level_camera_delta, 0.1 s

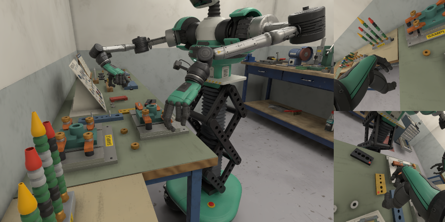R -265 251 1092, -1 100 -1, 97 1 -23, 25, tips 16 18 107, 16 73 107, 6 44 75, -10 40 66, -21 40 59. L 29 253 589, -1 100 -1, 73 1 68, 38, tips 15 -20 124, 24 -73 125, 6 -73 125, -10 -40 66, -22 -39 59. Base. Camera 381, 0 33 94, 100 1 0

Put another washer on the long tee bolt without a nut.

R466506533500519500498t501503499i500499500m500500499r500500499l500500499 L500499500500500500501t500500500i500500500m500500500r500500500l501500500 B500500500
